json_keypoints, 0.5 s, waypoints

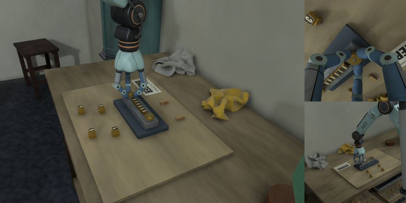R 451 228 62, 1 0 -100, 93 37 1, 18, tips 0 -17 145, 15 3 144, -12 14 145. Base. Camera 298 -417 449, 29 79 -53, 95 -31 5
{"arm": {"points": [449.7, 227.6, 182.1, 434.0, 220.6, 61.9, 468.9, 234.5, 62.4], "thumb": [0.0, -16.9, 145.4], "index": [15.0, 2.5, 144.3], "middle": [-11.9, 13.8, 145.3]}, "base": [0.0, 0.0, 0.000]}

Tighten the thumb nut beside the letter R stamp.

{"arm": {"points": [450.4, 226.8, 182.3, 441.1, 224.1, 62.1, 463.1, 228.9, 62.4], "thumb": [1.0, 1.1, 135.4], "index": [-12.0, 7.5, 132.3], "middle": [2.2, -16.2, 129.3]}, "base": [-0.1, 0.1, 0.000]}
